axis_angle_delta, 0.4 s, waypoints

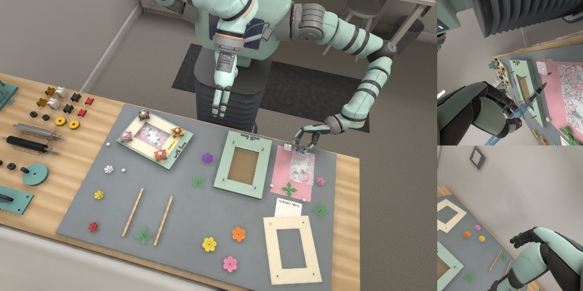R 476 53 415, 0 0 -100, 100 0 0, 81, tips 13 -10 103, 18 89 104, 3 90 105. L 385 326 115, 82 -22 -52, 26 97 0, 10, tips 12 -29 103, 18 -51 106, 4 -51 106. Base. Camera 866 120 911, -46 -9 -88, -25 97 4

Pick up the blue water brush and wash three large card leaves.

right position: 0.0 0.1 0.0
left position: 2.0 5.2 -2.3; rotation: -0.01 -0.69 0.73 0.2; gripper: 0.0; thumb: 0.0 -1.6 -0.6; index: -0.1 0.8 -0.3; middle: 0.0 0.9 -0.4
base: 0.0 0.0 0.0
